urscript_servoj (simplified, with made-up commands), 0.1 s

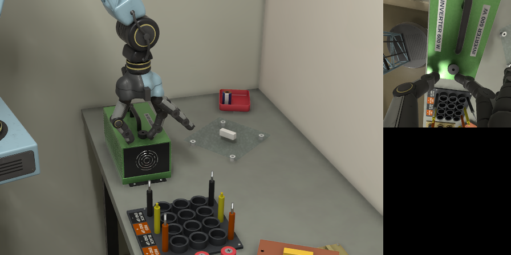R joints 13 13 7 140 -4 27 6, 463 -42 138, 1 0 -100, 99 -14 1, 33, tips 0 -29 176, 30 125 157, 0 27 178, -30 125 157. Torso joints 541. Base. Camera -179 -1329 922, 46 75 -47, 86 -52 2
servoj([0.2253, 0.2352, 0.1307, 2.4402, -0.0707, 0.4634, 0.1013])
rq_move(199)
set_thumb([0.000, -0.029, 0.176])
set_index([0.030, 0.125, 0.157])
set_middle([0.000, 0.027, 0.178])
set_ring([-0.030, 0.125, 0.157])
set_torso([0.541])
set_base([0.000, 0.000, 0.0000])

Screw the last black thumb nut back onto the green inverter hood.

servoj([0.2241, 0.2623, 0.1740, 2.4049, -0.0908, 0.4807, -0.0048])
rq_move(202)
set_middle([0.000, 0.026, 0.178])
set_base([0.000, 0.000, 0.0006])
